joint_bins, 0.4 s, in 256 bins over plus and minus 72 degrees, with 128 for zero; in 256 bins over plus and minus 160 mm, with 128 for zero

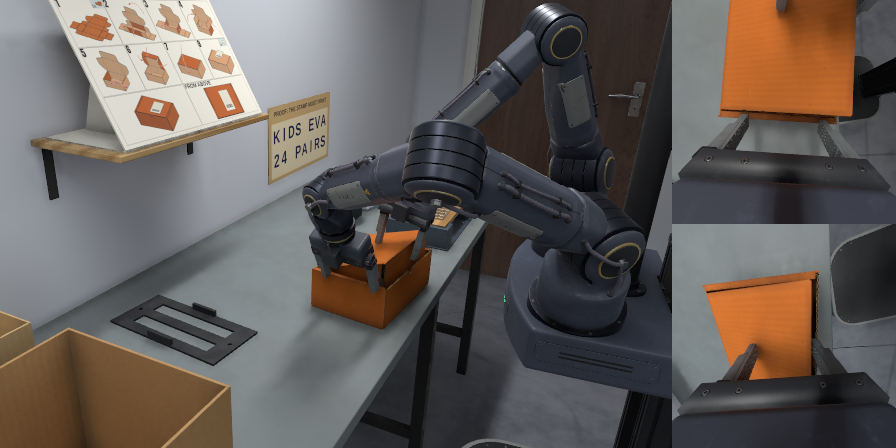R joints -66 50 -42 108 12 35 125, 414 -2 121, 18 -4 -98, -96 20 -19, 77. L joints 35 52 48 96 -39 57 -75, 475 141 98, -8 -41 -91, -98 22 -1, 100. Torso joints 491. Base. Camera 183 1115 613, 29 -88 -37, -94 -33 3

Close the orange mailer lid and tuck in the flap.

137 129 136 125 132 136 123 175 128 128 128 128 128 128 128 232 128 128 128 128
